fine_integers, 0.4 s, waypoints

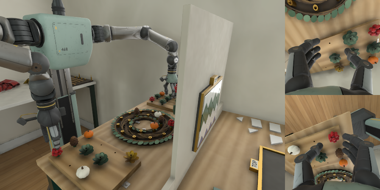R 365 -311 79, 0 0 -100, -94 33 0, 54, tips 0 -36 145, 23 35 147, 0 36 147, -23 35 147. L 572 389 101, 0 -1 -100, -87 48 -1, 66, tips 0 43 145, 23 -41 146, 0 -41 147, -23 -41 147. Base. Camera 946 -581 470, -49 80 -34, 85 53 0
36502,-31084,7935,-18106,25652,43,5392,0,-3598,14510,2303,3473,14665,0,3564,14680,-2303,3496,14665,57211,38944,10132,15946,-27048,183,6622,0,4260,14474,2303,-4079,14637,0,-4132,14671,-2303,-4062,14651,0,0,0

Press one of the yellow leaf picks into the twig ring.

36501,-31069,7927,-18103,25651,44,5411,0,-3645,14556,2303,3507,14691,0,3577,14674,-2303,3440,14698,60221,55307,9355,15853,-27152,161,6628,0,4211,14457,2303,-4115,14639,0,-4156,14668,-2303,-4099,14654,-2,6,-4
